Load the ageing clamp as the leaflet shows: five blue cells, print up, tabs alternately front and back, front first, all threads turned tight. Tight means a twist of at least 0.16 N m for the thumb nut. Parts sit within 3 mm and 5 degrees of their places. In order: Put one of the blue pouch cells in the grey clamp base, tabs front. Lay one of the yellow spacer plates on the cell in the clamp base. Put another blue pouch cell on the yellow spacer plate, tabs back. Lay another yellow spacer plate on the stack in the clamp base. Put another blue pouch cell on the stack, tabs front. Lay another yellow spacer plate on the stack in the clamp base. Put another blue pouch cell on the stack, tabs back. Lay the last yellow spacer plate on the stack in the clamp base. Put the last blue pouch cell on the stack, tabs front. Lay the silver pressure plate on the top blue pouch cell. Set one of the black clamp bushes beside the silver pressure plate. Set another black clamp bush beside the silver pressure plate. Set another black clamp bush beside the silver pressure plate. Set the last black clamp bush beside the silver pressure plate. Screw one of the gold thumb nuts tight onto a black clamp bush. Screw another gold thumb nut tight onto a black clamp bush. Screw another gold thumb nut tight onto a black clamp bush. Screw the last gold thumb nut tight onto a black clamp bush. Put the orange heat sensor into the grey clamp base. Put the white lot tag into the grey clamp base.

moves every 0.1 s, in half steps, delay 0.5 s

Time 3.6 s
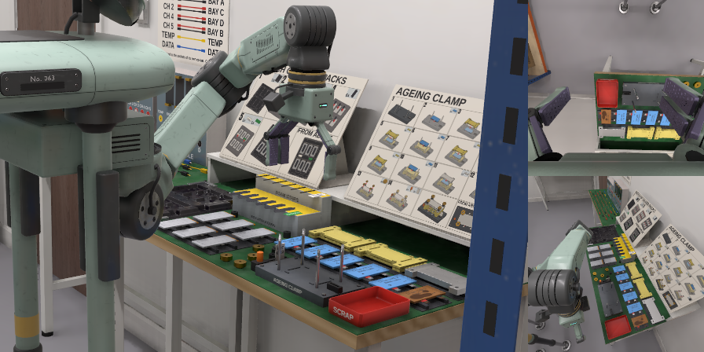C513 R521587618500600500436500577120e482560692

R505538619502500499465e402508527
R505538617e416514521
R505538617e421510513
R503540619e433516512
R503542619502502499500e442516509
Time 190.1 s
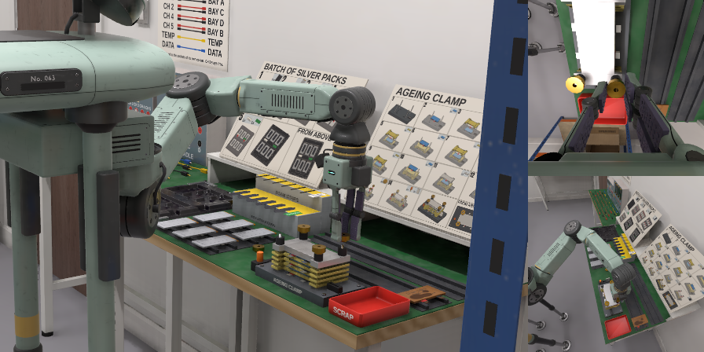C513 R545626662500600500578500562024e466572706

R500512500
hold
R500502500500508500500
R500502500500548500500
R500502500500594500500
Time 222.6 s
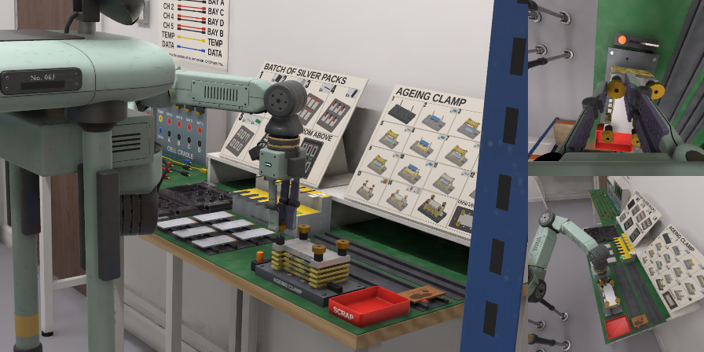C513 R514626676500600500569500572024e429568706

R500508500
R500502500500502500500
R500502500500534500500
R500502500500582500500
R500502500500614500500e516562527
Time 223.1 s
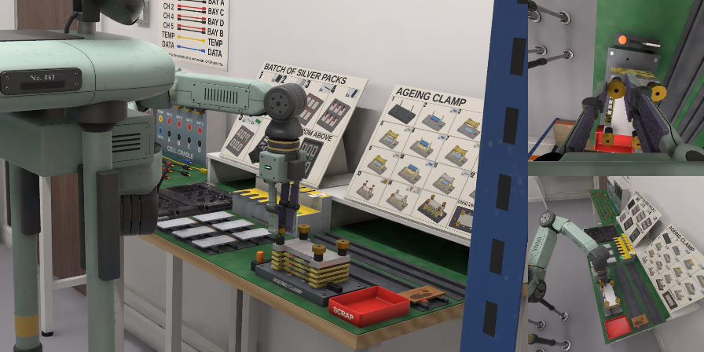C513 R514628676500600500569500572024e429569707

R500502500500622500500
R500502500500624500500
R500502500500626500500e509530510
R500502500498626501500e505516505
R500502500500624500500e500502500
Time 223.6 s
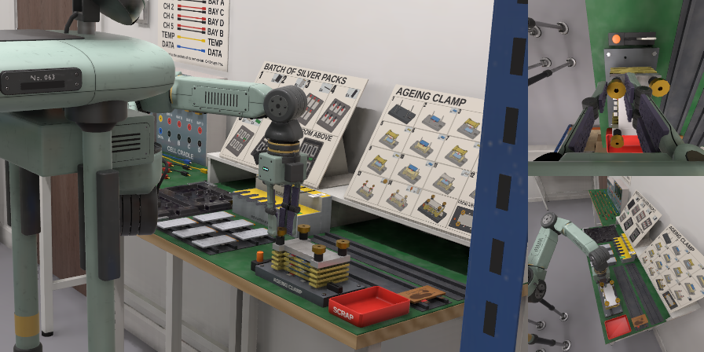C513 R514629676500600500586500551024e430573708

R500502500500626500500e500500500
R500502500500626500500e502500499
R500502500500626500500e500500500
R500502500500624500500e502506501
R500502500500624500500e499496498
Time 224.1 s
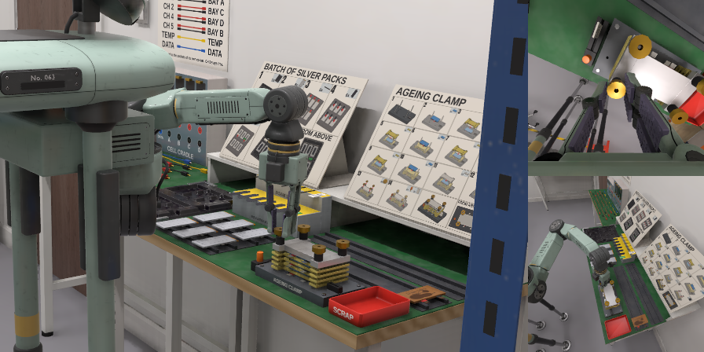C513 R514629676500600500585500447024e433583713

R500502500501626502500e502502501
R500502500501624502500e502496499
R500502500500626500500e499496498
R500502500500622500500e501506502
R500502500500626500500e501506502
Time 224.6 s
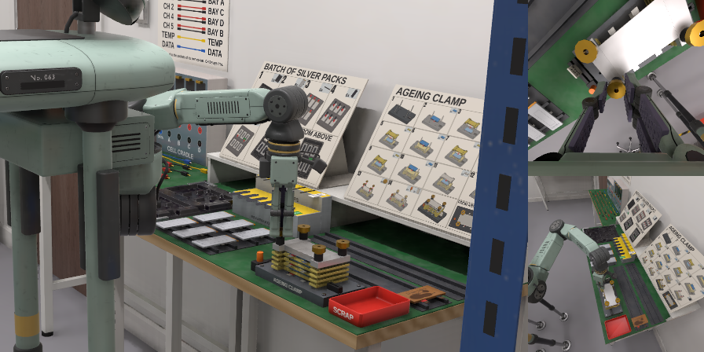C513 R514629676500600500480500402024e433583713

R498502501500624500500e502508501
R498502501500624500500e498496499
R498502501500626500500e500502500
R498502501500624500500e499496498
R500502500500622500500e500500500
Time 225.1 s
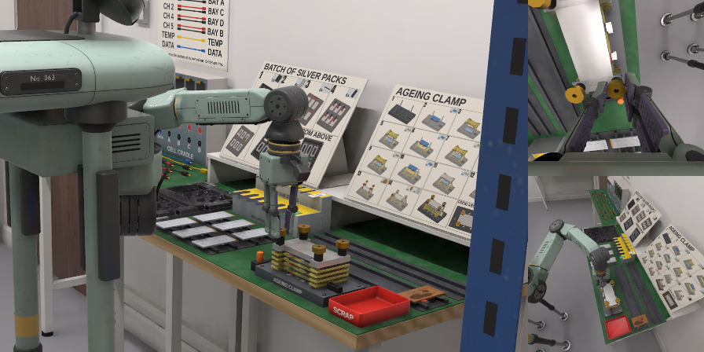C513 R514629676500600500407500463024e433584713

R498502501500624500500e500502500
R498502501500626500500
R500502500500622500500e515540510
R500502500500590500500
R500502500500542500500
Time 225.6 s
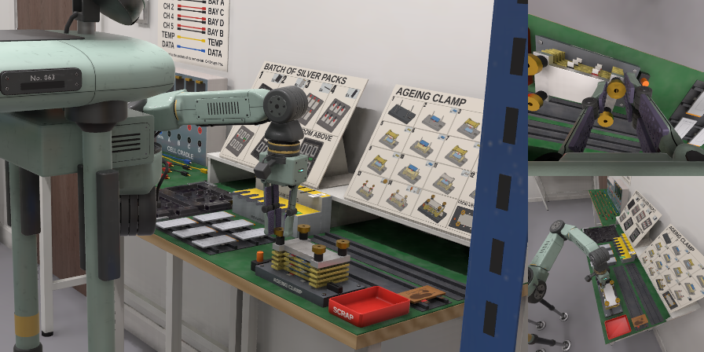C513 R514629676500600500425500567024e433584713

hold
hold
R500502500500450500510
R502502499500402500508
R502502499500374500500
